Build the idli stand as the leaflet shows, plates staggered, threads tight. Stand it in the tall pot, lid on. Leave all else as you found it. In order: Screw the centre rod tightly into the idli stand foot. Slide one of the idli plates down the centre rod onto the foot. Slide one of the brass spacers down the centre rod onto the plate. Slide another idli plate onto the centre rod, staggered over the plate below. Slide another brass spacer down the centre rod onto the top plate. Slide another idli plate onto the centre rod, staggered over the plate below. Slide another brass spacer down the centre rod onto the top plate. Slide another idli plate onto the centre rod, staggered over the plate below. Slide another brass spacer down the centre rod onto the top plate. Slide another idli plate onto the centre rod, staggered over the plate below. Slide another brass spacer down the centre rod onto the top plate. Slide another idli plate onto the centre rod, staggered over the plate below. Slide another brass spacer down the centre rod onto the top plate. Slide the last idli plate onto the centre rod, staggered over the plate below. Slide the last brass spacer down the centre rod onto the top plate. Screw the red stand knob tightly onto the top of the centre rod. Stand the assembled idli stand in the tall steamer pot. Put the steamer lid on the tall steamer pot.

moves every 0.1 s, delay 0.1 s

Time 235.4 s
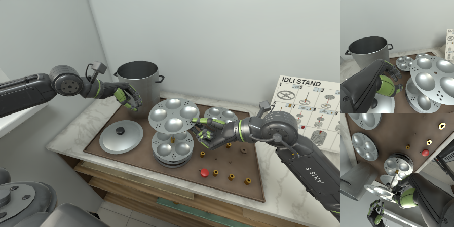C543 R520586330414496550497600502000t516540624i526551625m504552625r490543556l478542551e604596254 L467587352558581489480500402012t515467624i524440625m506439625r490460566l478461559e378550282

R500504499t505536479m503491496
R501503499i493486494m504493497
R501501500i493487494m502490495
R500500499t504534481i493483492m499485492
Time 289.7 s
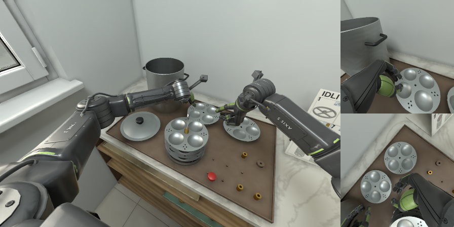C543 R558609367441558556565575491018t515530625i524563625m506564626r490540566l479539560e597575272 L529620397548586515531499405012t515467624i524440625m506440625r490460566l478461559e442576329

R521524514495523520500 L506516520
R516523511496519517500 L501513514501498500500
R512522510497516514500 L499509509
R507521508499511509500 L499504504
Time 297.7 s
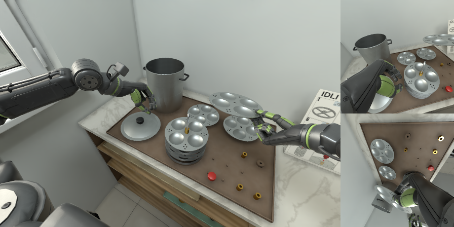C543 R571578332460495592498600505000t514541624i518552624m506551624r490543556l478542551e622587229 L480587349546587481462500407011t515466624i524440625m506440625r490460566l478461559e384556296

Rt504537479i500484492
Ri499485493
R500498499
Ri500484492 B500504496
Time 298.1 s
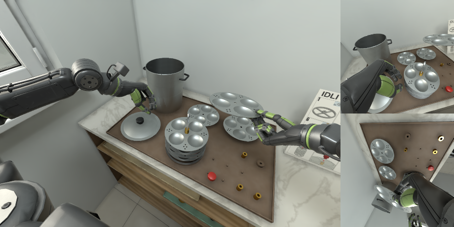C543 R570578332460495592498600505000t515541624i519552624m506551625r490543556l478542551e622587229 L480587349546587481462500407011t515466624i524440625m506440625r490460566l478461559e384556296

Ri499485493 B500514484
B500528468
Ri496490496 B500540455
Ri494494498 B500546449
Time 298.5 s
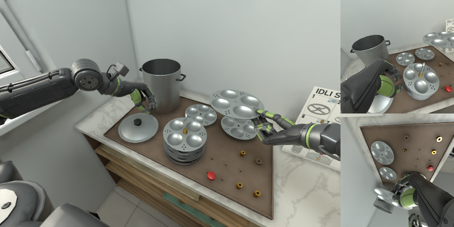C543 R570578333460495591497600505000t514540624i527550624m506552625r490543556l478542551e620587231 L480586349546587481462500407011t515466624i524440625m506440625r490460566l478461559e381556297

Ri495492497m498482489 B500546449
Ri496487494 B500541454
Ri496485493 B500531465
B500516481
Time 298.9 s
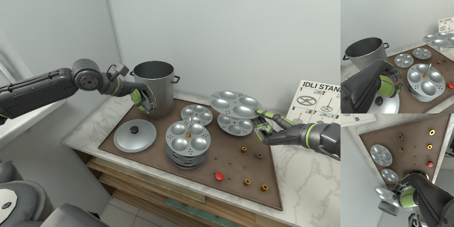C543 R571578332460495592499600504000t514541624i524553625m507552625r490543556l478542551e624587229 L481587349547586481462500407011t515466624i524440625m506440625r490460566l478461559e386556296

hold
hold
hold
hold
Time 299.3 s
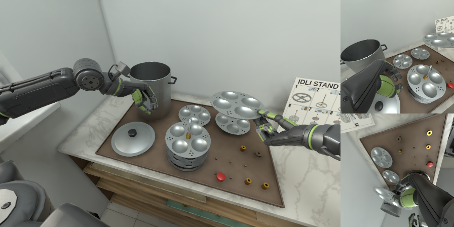C543 R572578332460495592498600505000t514541624i524553625m507552625r490543556l478542551e623587228 L481586348546587481462500407011t515466624i524440625m506440625r490460566l478461559e384556296

hold
hold
hold
hold
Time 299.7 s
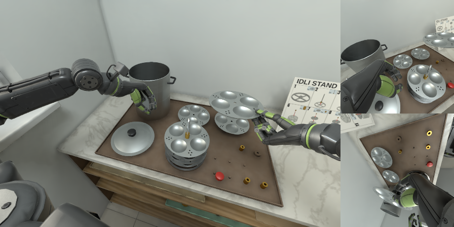C543 R570578332460495591498600505000t514541624i524553625m507552625r490543556l478542551e622587229 L480587349546587481462500407011t515466624i524440625m506440625r490460566l478461559e384556296

hold
R498499490 L502498498
R493499482 L502499499500501500500
R489499473t506537479i496487494
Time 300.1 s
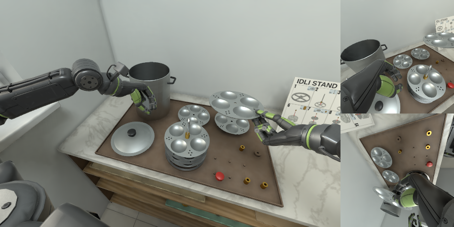C543 R570578331460495591498600505000t514541624i524553625m507552625r490543556l478542551e622587228 L480587348546587481462500407011t515466624i524440625m506440625r490460566l478461559e384556296

R486498467 L500499499
R486499468501501501500
R486499474i498485493
R483499485500500500500
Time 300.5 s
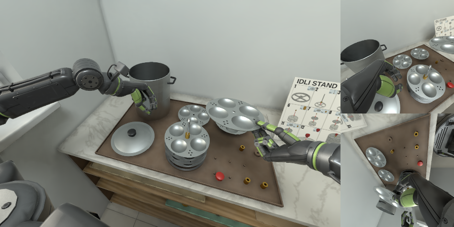C543 R564578318461494592498600505000t515541624i522553625m507552625r490543556l478542551e624587221 L481587349546587481462500408011t515466624i524440625m506440625r490460566l478461559e384556296

R481499496
R484500501i494490495m497481488
R489499501t505538478i494492496
R494499499i495489495
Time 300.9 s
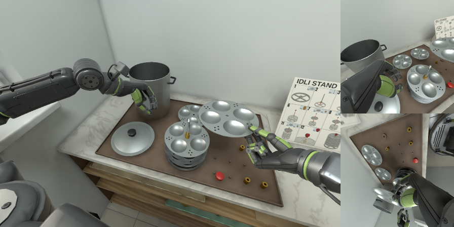C543 R557578315461495592498600505000t515541624i526552624m507552625r490543556l478542551e622589225 L481587349546587481462500408011t515466624i524440625m506440625r490460566l478461559e384557296

Ri496486493m498482489
hold
hold
hold
